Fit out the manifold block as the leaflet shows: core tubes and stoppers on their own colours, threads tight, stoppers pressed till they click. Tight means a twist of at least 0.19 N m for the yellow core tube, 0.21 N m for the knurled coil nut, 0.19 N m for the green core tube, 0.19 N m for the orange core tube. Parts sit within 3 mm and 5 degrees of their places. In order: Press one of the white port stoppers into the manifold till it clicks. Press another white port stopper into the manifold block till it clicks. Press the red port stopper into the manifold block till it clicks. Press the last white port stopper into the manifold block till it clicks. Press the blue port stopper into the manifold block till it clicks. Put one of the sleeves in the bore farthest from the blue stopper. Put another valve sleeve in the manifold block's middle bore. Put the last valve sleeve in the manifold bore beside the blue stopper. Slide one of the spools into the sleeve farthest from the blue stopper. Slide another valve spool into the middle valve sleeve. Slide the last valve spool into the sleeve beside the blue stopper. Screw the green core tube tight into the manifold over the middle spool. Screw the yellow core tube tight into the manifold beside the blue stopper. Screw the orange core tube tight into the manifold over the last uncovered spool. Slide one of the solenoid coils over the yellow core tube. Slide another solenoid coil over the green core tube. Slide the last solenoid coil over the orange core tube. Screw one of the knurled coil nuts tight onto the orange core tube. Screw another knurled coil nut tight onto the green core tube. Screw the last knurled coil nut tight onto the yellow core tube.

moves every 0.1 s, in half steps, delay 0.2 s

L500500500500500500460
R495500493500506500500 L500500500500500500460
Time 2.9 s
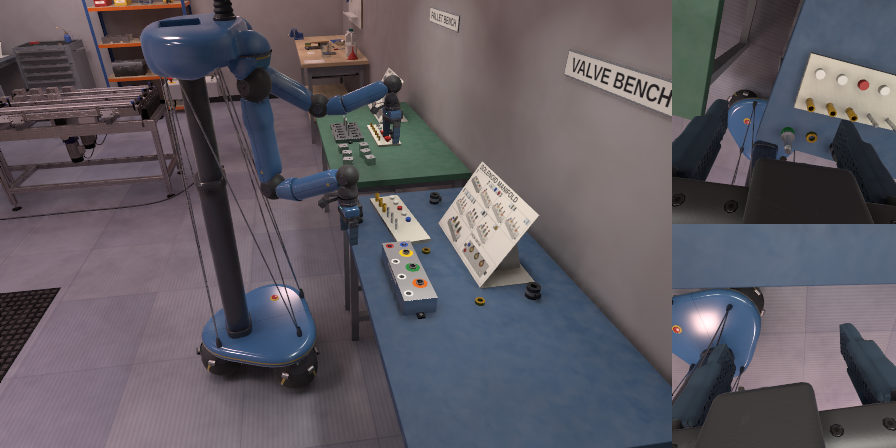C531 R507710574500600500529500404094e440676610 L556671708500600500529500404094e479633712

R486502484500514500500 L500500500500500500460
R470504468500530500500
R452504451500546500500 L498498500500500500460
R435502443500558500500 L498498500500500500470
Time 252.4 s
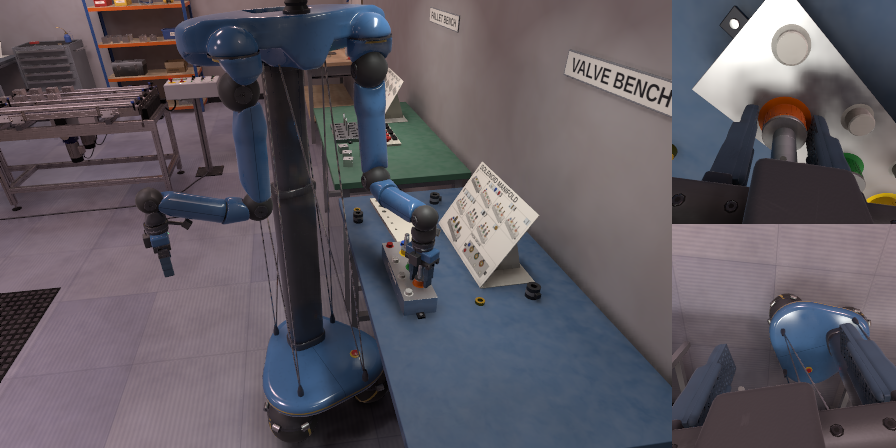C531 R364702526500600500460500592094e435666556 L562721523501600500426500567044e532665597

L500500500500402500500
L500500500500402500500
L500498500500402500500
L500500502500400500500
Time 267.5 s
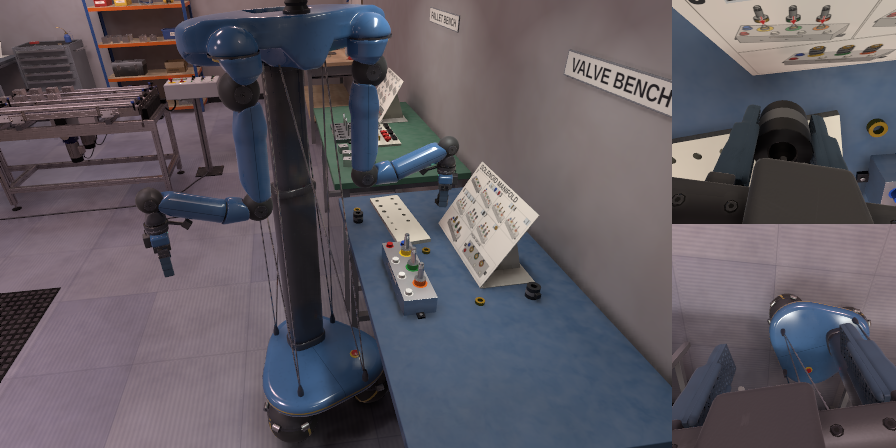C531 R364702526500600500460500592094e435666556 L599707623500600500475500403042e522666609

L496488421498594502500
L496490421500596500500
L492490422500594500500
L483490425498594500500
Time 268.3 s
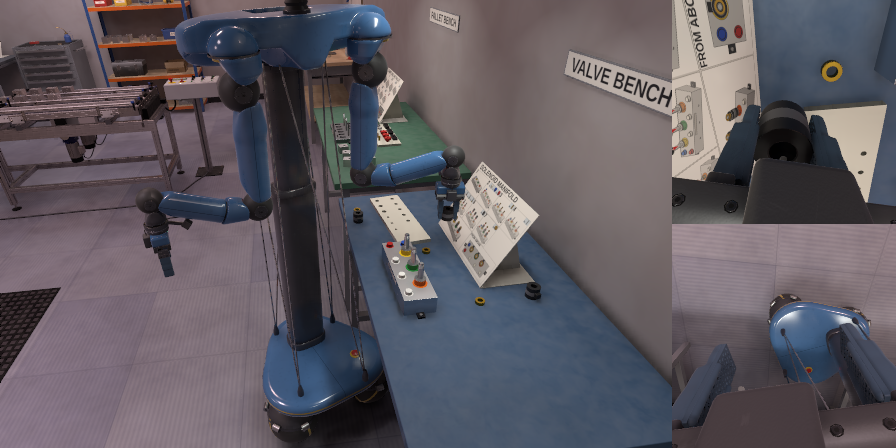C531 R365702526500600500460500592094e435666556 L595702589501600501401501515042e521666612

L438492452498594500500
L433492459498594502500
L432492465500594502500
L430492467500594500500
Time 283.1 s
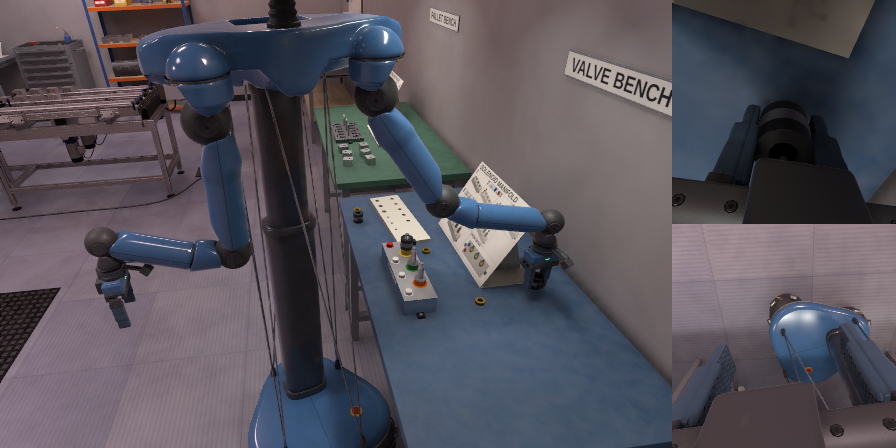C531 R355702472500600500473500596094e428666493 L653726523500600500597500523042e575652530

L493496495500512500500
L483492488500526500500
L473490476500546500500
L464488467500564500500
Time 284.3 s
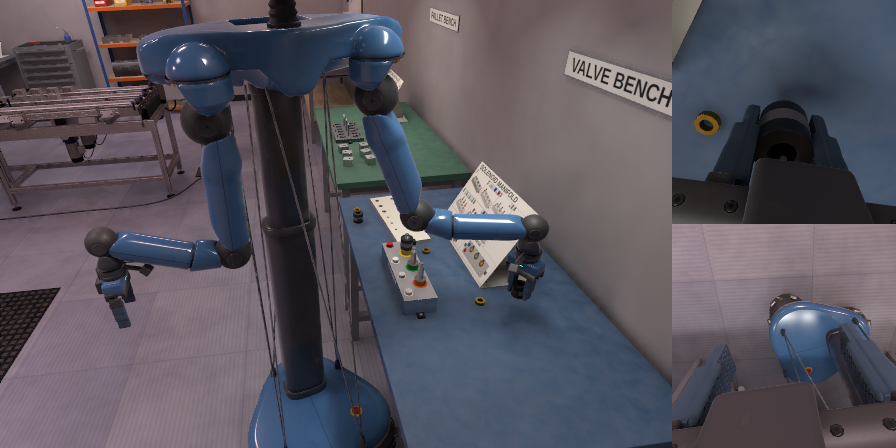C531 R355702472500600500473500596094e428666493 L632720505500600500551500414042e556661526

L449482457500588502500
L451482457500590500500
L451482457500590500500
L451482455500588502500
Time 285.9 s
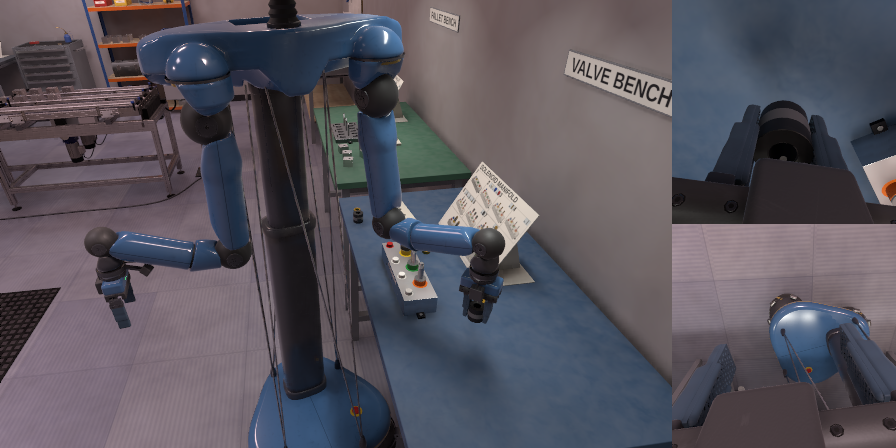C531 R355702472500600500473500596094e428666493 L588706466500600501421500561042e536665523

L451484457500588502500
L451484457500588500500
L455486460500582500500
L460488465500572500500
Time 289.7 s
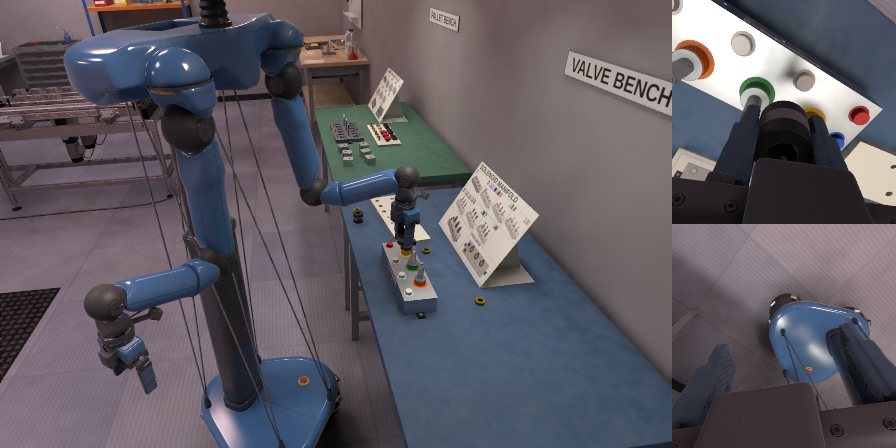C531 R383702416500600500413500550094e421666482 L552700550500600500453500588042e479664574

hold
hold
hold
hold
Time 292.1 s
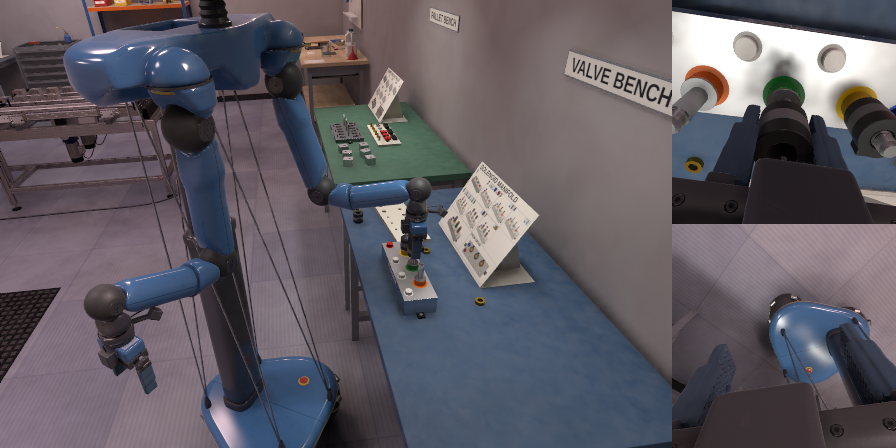C531 R382702416500600500413500550094e420666483 L560710545500600501492499600042e486663572

L500520500
L500514500
hold
hold
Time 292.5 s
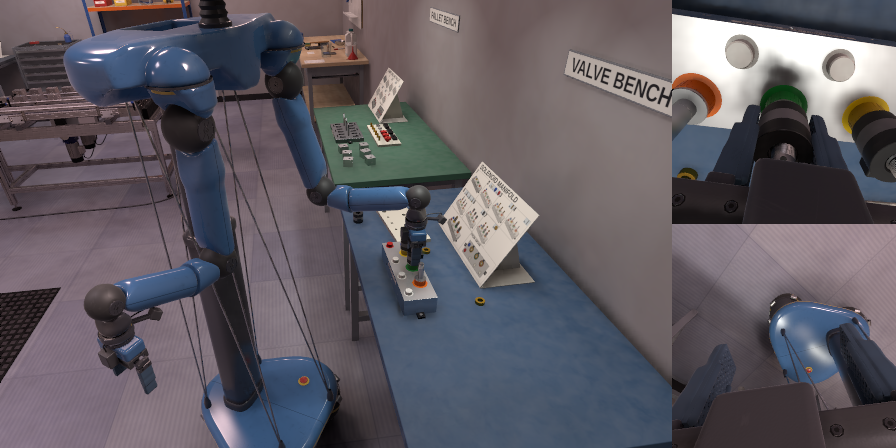C531 R382702416500600500413500550094e421666483 L560715545500600501492499600042e485663572

L500500500500502500500
hold
L500502500500500500518
hold
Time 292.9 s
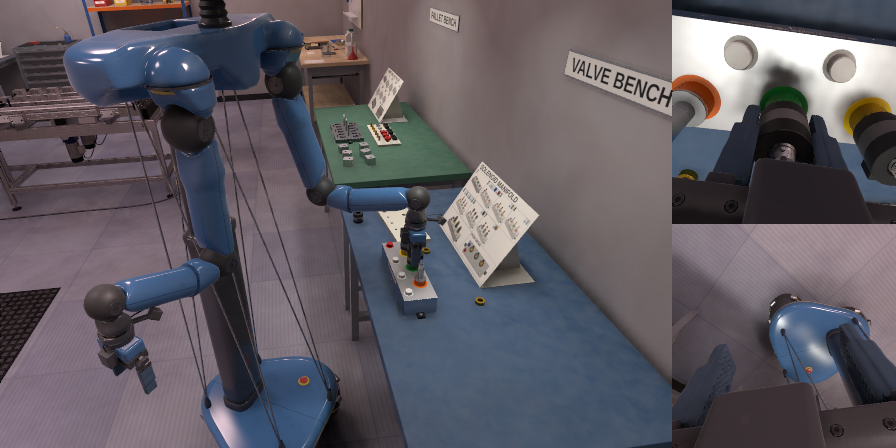C531 R382702416500600500413500550094e420666483 L560716545500600500493500600042e485663572

hold
hold
hold
hold
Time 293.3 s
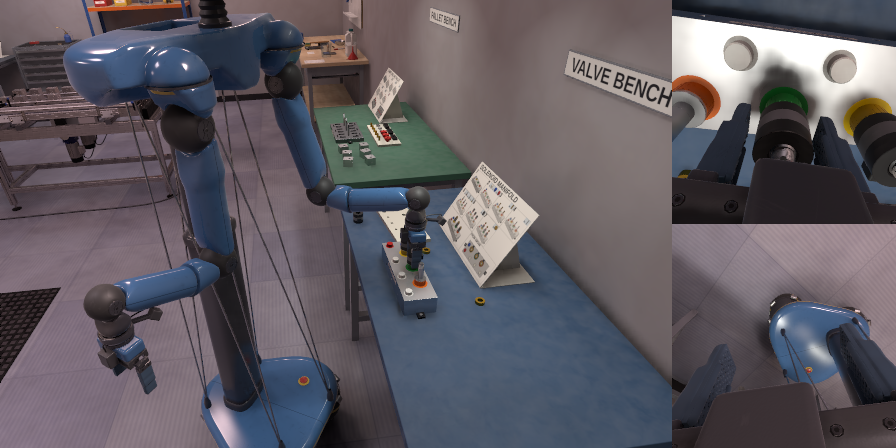C531 R382702416500600500413500550094e420666483 L560716545500600500493500600060e485663572

L498488500
L498470500
L500454500
L502446500
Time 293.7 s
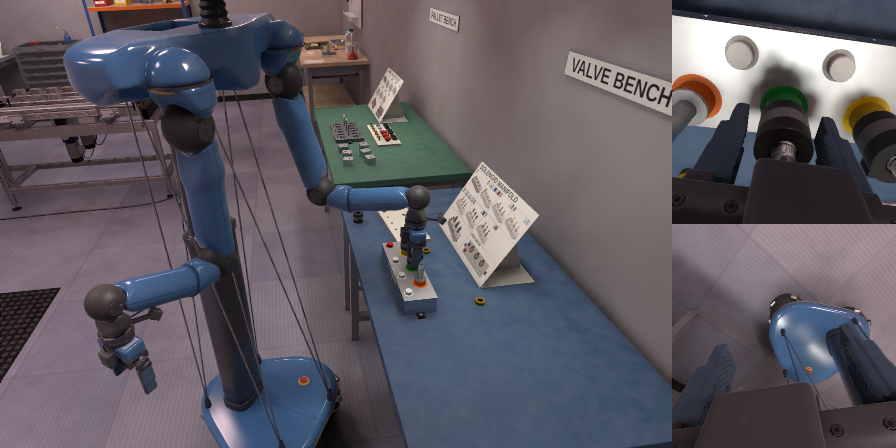C531 R382702416500600500413500550094e421666483 L560715544500600500493500600060e485663572

L500446500
L500448500
L501458506500494500500
L502470516500482500500
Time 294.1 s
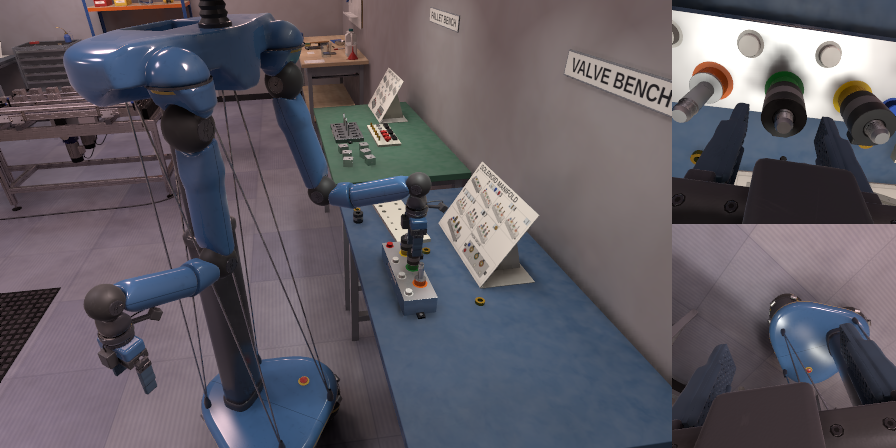C531 R382702416500600500413500550094e420666483 L560703544500600500493500600060e486662571

L502480531500464500500
L504490549500446500500
L502498563500430500500
L499504572500416500500
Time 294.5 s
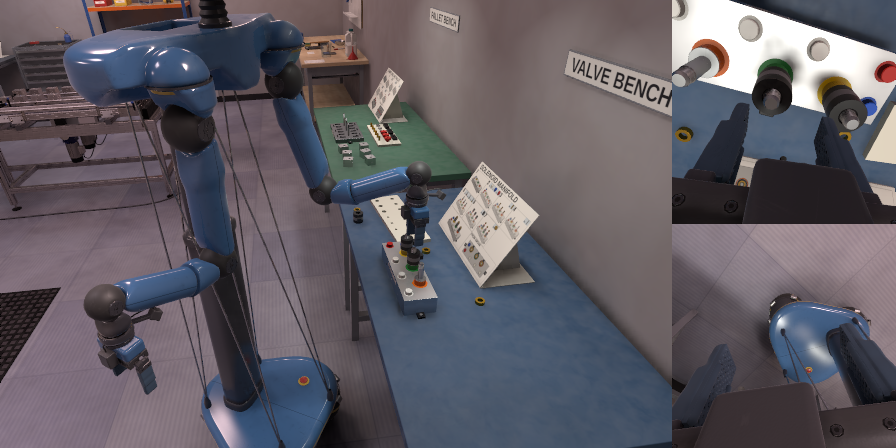C531 R382702416500600500413500550094e421666483 L560697549501600500473500596060e487662572

L494508576500412502500
L490510577500412500500
L484512575502410500500
L478514574502410500500
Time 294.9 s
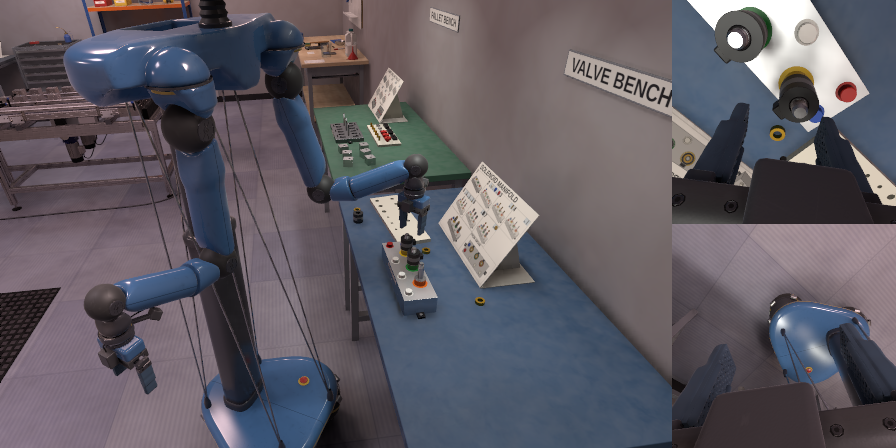C531 R382702416500600500413500550094e421666483 L560698565500600500421500561060e485663576

L474516573500410500500
L473518571500410500500
L469518571502412500500
L467518570502412500500
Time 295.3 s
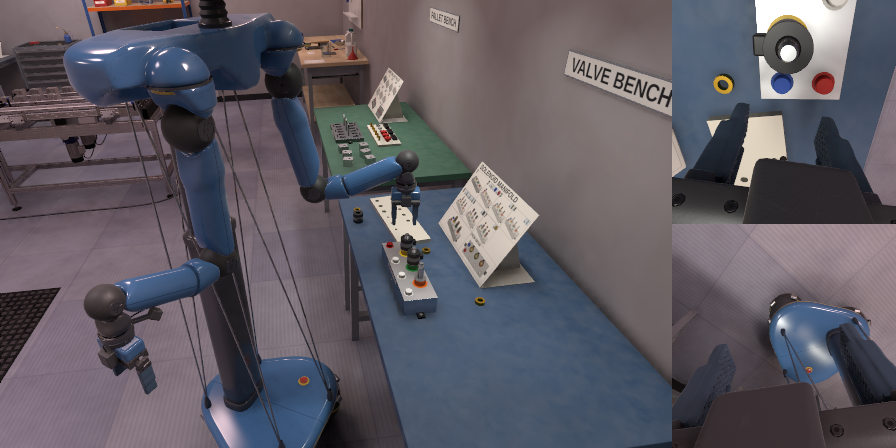C531 R382702416500600500413500550094e421666483 L555701582500600500400500496060e479665580

L465520568500412500500
L461520566500410500500
L459520565502410500500
L460522563502412500500
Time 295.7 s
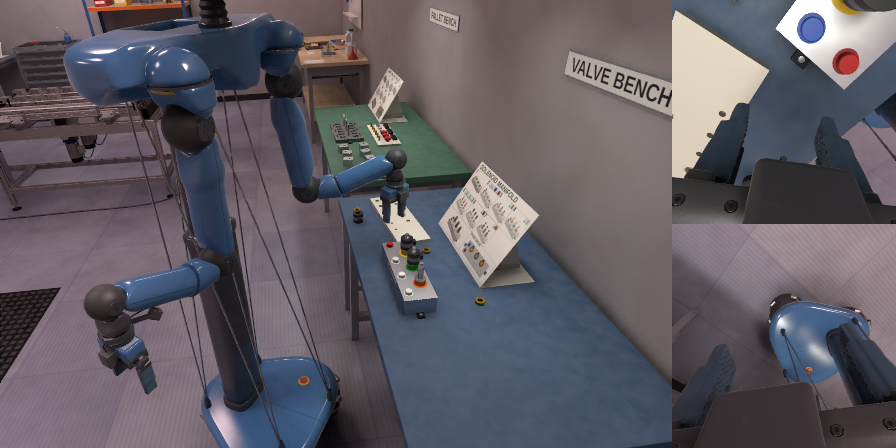C531 R382702416500600500413500550094e421666483 L547706597500600499425500434060e472666582

L458522563500410500500
L455520565500410502500
L457520565500412502500
L458520563502412500500
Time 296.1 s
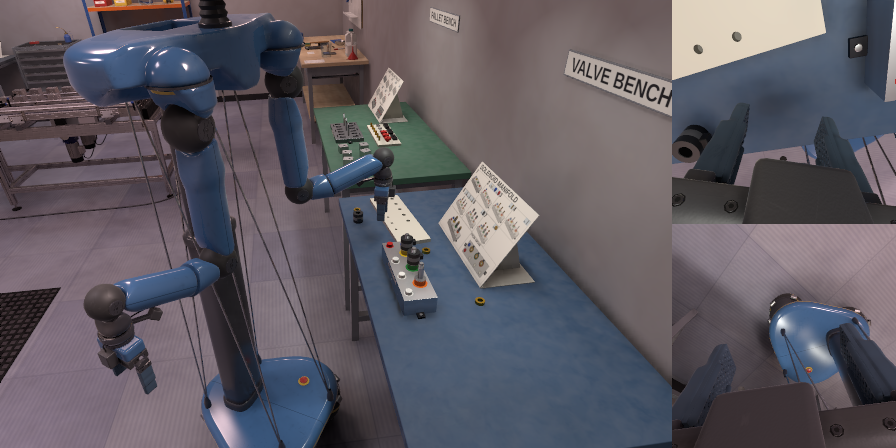C531 R382702416500600500413500550094e421666483 L538711612500600499485499401060e466666582

L458520563502410500500
L459520565502410500500
L461518566502412500500
L461518566500412500500
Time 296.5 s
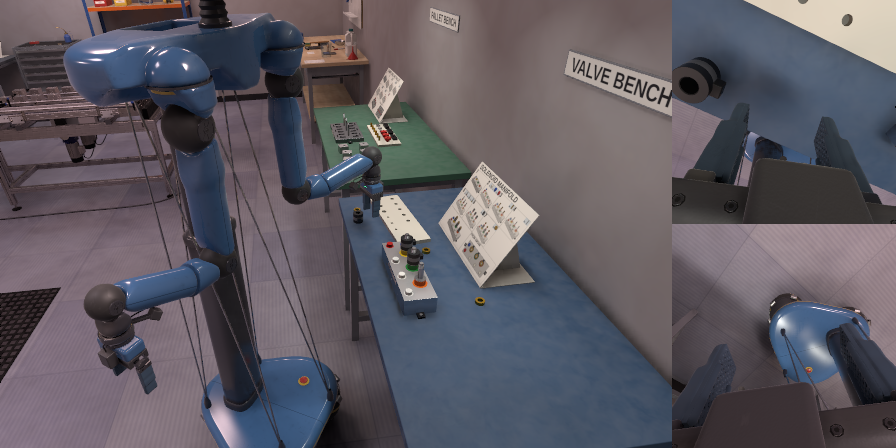C531 R382702416500600500413500550094e421666483 L529715626500600499552499414060e463666582

L463516564500414500500
L470514561502422502500
L477512550502438502500
L486510532500458500500
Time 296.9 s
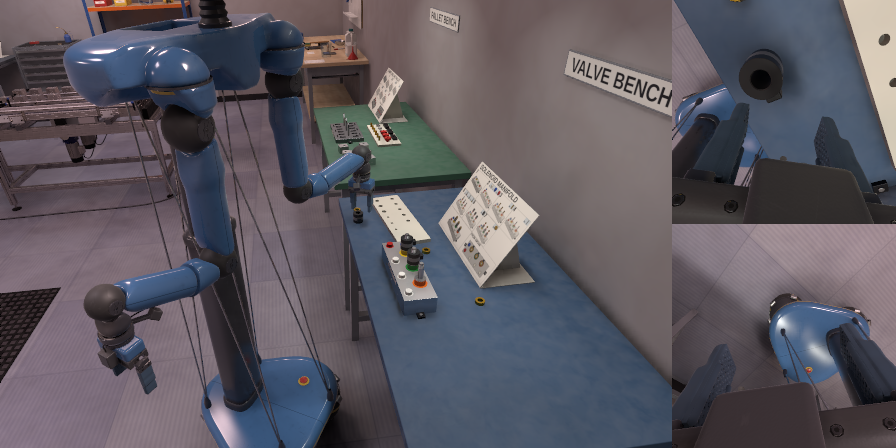C531 R382702416500600500413500550094e421666483 L520719640500600499593499465060e464666583

L492506517500476500500
L495502505
hold
L500500500
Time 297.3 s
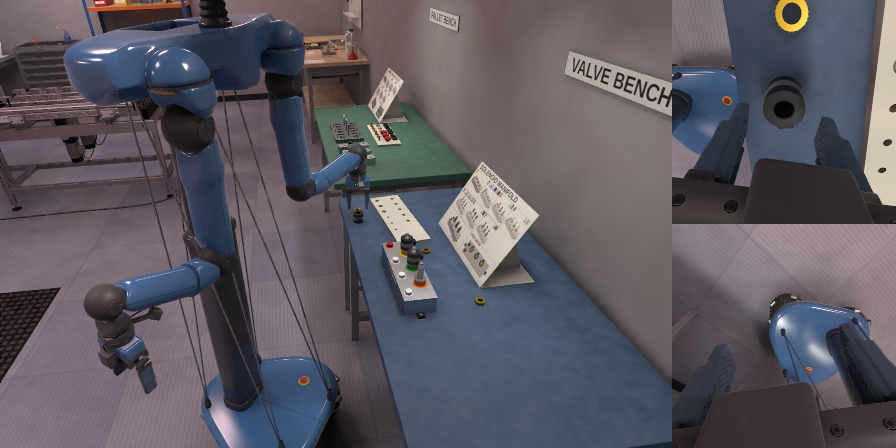C531 R382702416500600500413500550094e421666483 L518721647500600499600500492060e466666586

hold
L502504500
L502512500
L502526500
L502540498
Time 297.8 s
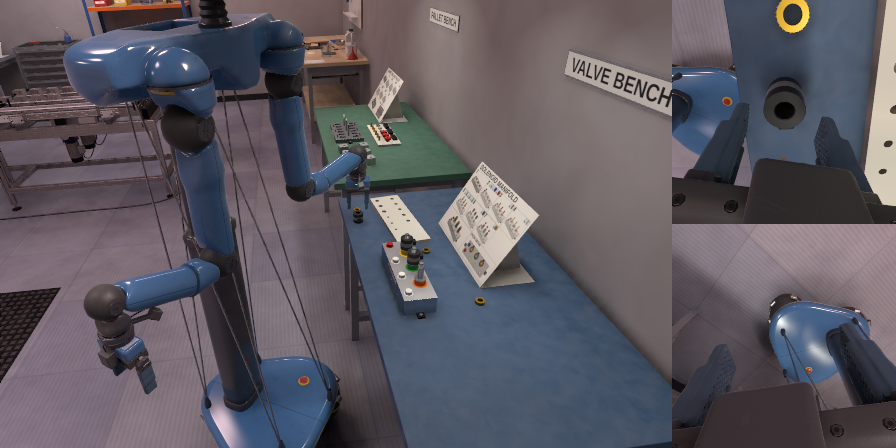C531 R382702416500600500413500550094e421666483 L518722647500600499600500492060e466666586

L500548498
L500550500
L500540502
L500526500
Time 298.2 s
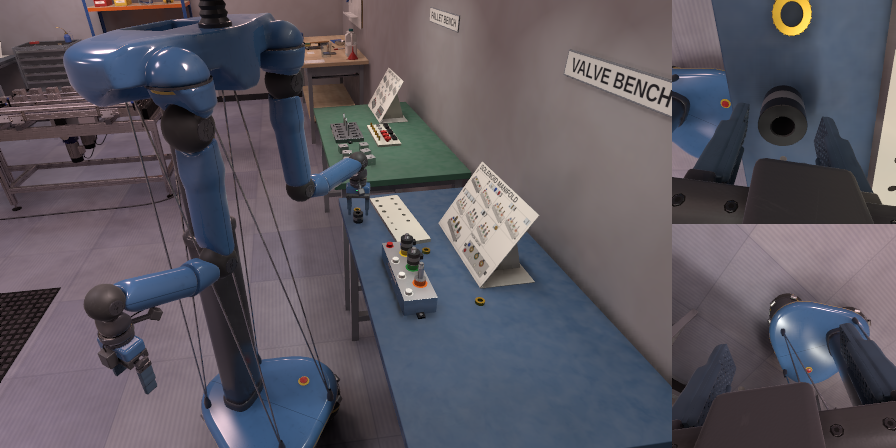C531 R382702416500600500413500550094e421666483 L518730647500600499600500492060e467666586

L500514500
hold
hold
hold
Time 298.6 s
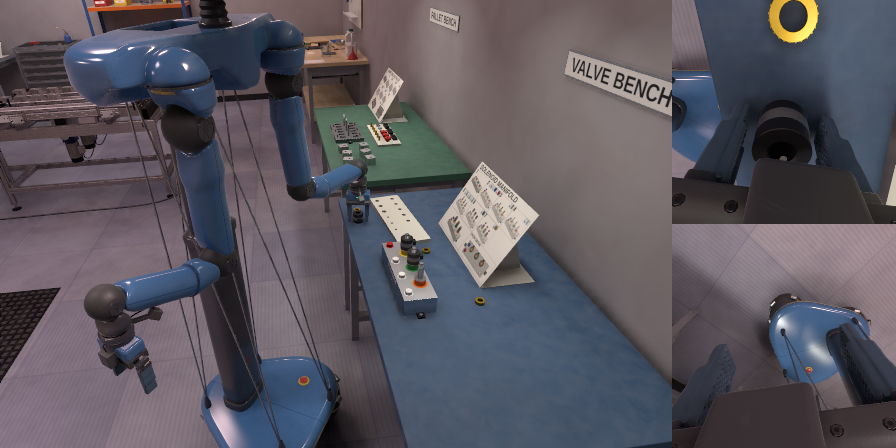C531 R382702416500600500413500550094e421666483 L518737647500600499600500492060e467666587

L500500500500500500460
L500500500500500500460
L500500500500500500460
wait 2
L500498500500500500460
L500498500500500500490
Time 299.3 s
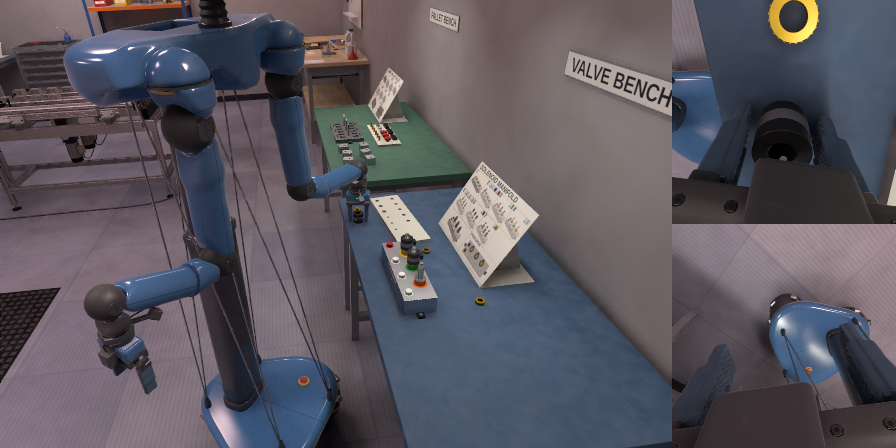C531 R382702416500600500413500550094e420666483 L518737647500600499600500492049e467666587

L500498500500500500490
L500490500500500500490
L500472500
L500458500
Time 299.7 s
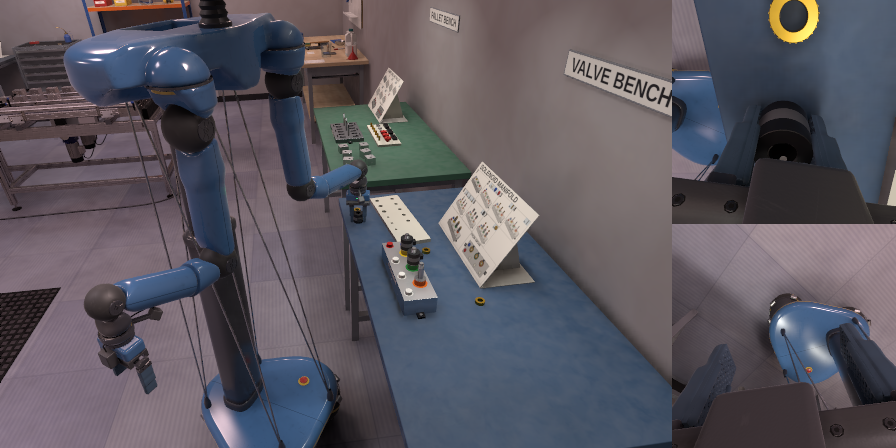C531 R382702416500600500413500550094e421666483 L518736647500600499600500492041e467666587

L500452500
L500460500
hold
L500496500
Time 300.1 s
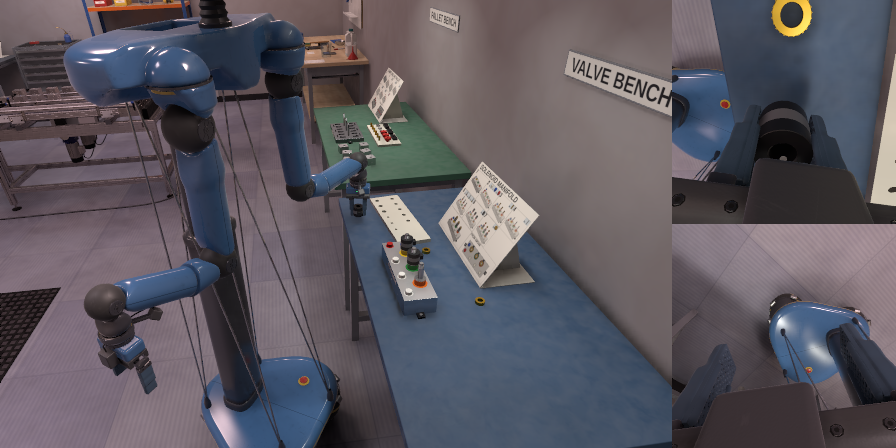C531 R382702416500600500413500550094e420666483 L518728647500600499600500492041e466666586

hold
hold
L509492491500512500500
L519484480500526500500
L535478466500548500500
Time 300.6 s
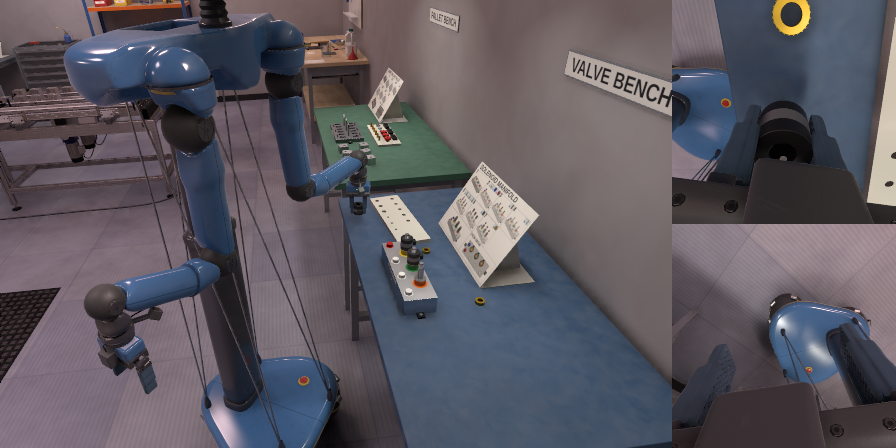C531 R382702416500600500413500550094e420666483 L518727647500600499600500492041e466666586

L546474454500568498500
L556472441500580498500
L559470433500588500500
L560466429500592500500
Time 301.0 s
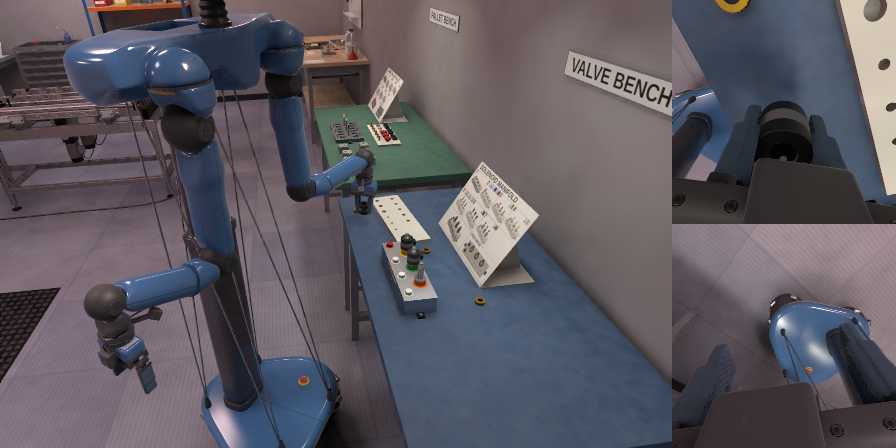C531 R382702416500600500413500550094e420666483 L525722640500600500591500458041e467666585

L558464427498594500500
L554464424498594500500
L552464424498592500500
L548466422500592500500
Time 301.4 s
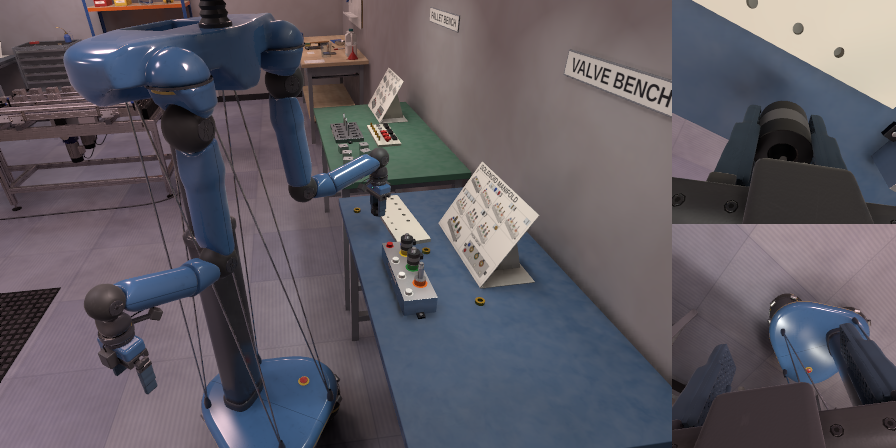C531 R382702416500600500413500550094e421666483 L538715624500600500542500409041e469666585

L547464419500594500500
L543464417498594500500
L539466416498592500500
L535468416500592500500
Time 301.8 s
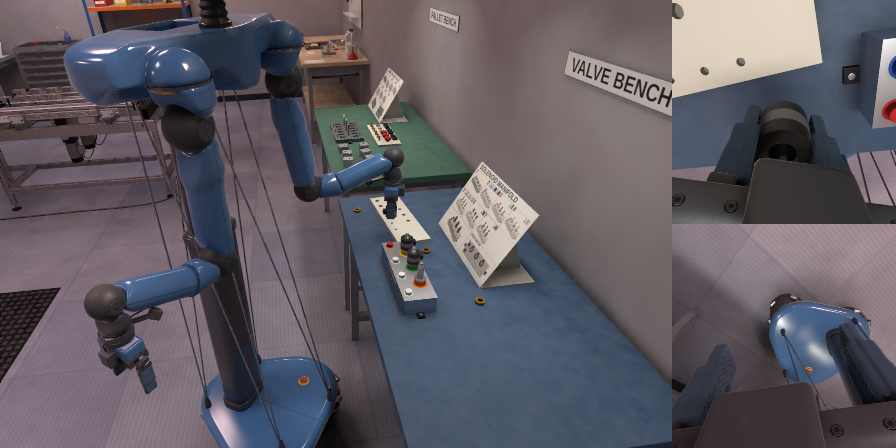C531 R382702416500600500413500550094e421666483 L549708607500600501472500404041e474665584

L531470413500594500500
L529474413498594500500
L526478411498592502500
L522482410500592500500
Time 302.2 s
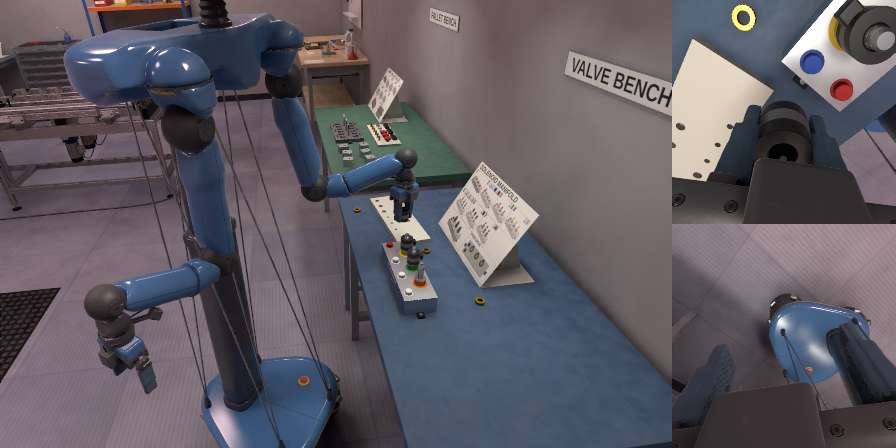C531 R382702416500600500413500550094e421666483 L557701588500600501416500446041e480664582

L518486410500592500500
L514488409498594500500
L512488409498594500500
L508492408498592500500
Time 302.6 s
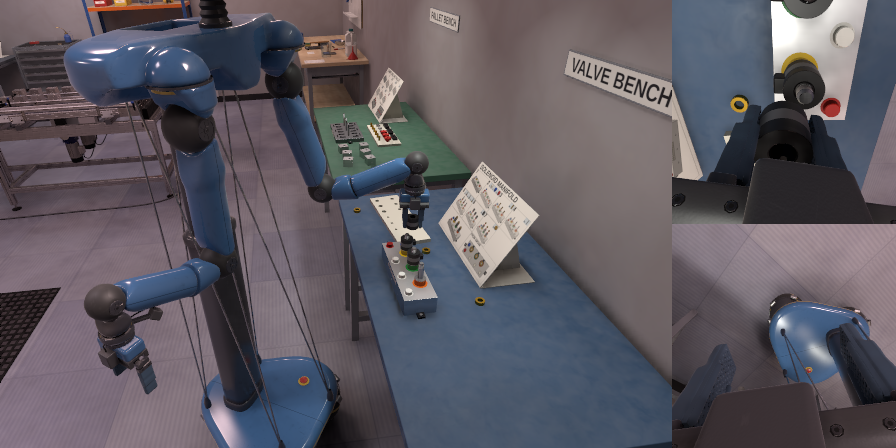C531 R382702416500600500413500550094e421666483 L562698567500600501401499515041e486663577

L504496408500592500500
L500502407500592500500
L498508409498592500500
L495512417498586500500
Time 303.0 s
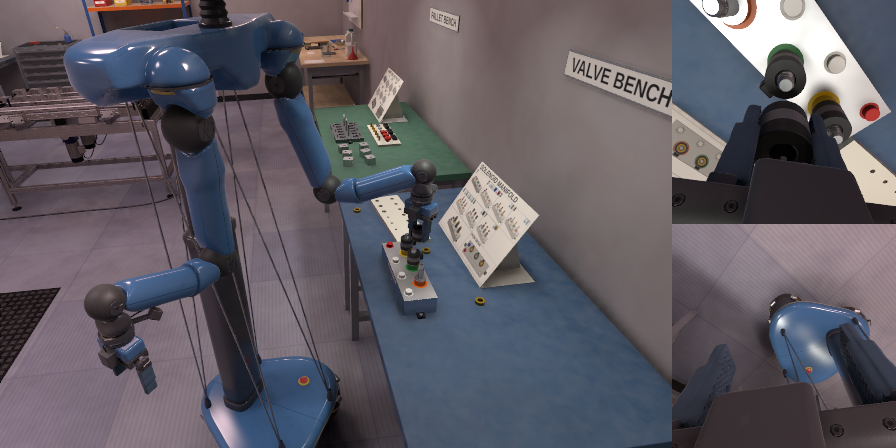C531 R382702416500600500413500550094e421666483 L564696547500600501436499577041e491661571

L493512427498574500500
L495514447498554500500
L496512467500534500500
L498506486500516500500
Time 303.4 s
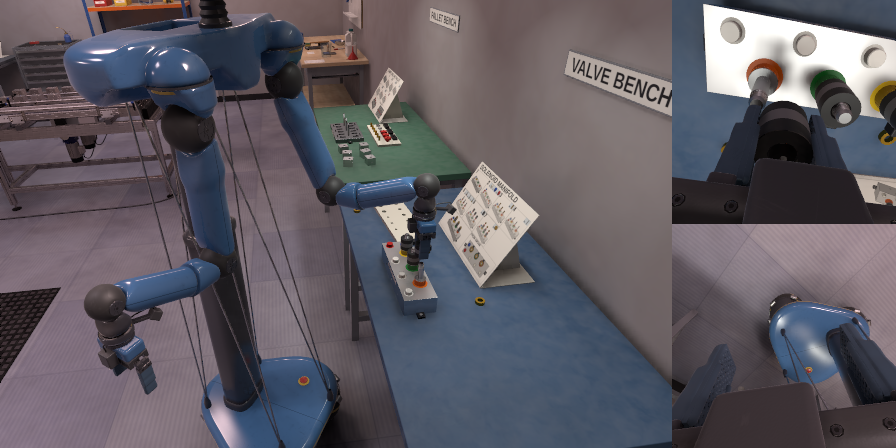C531 R382702416500600500413500550094e421666483 L563699530500600501489499599041e494659564

hold
hold
hold
hold
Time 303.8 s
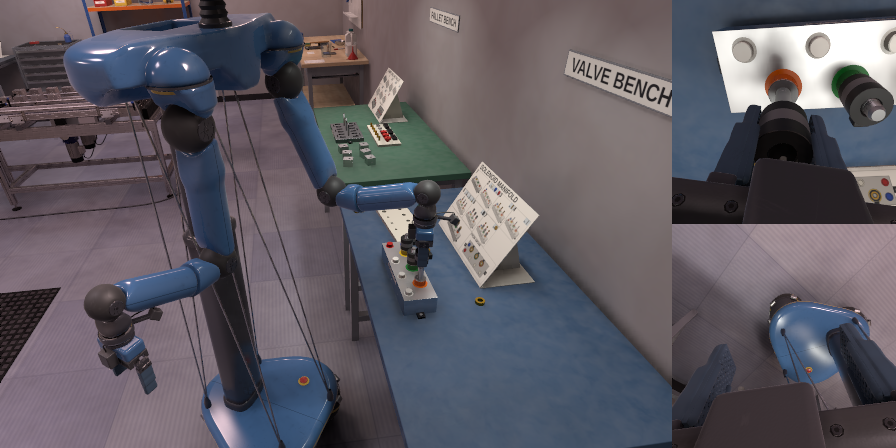C531 R382702416500600500413500550094e420666483 L562701524500600501511499599041e494658562

L500498498
L500500498500502500500
L500508498
L500516500
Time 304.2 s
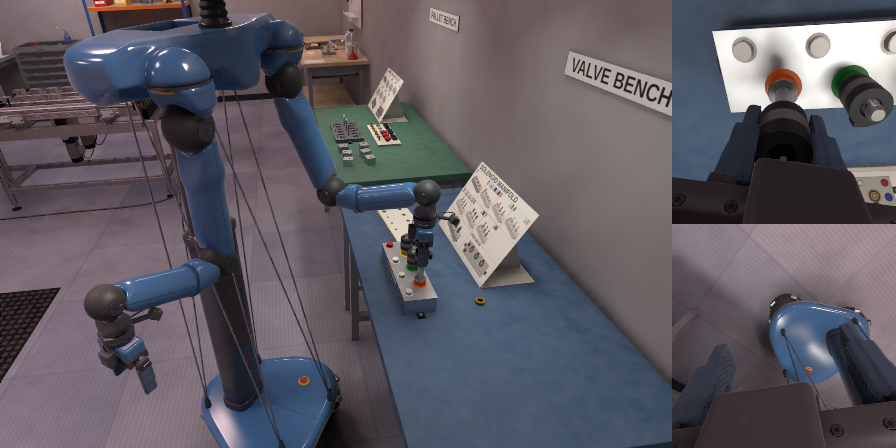C531 R382702416500600500413500550094e420666483 L562701523500600500511500599041e494658562

L500524500
L500530502
L498534500
L498536500
